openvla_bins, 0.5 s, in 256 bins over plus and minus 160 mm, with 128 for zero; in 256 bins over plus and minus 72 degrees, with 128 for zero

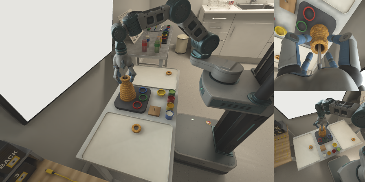R -71 -84 762, 6 74 67, -80 -37 47, 74, tips 0 -47 157, 46 0 157, 0 46 157, -46 0 158. Base. Camera 632, -6 -74 -67

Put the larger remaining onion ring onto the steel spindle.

126 106 108 128 128 128 119 128 128 128 127 128 128 128 128 128 128 128 128 128 128 128
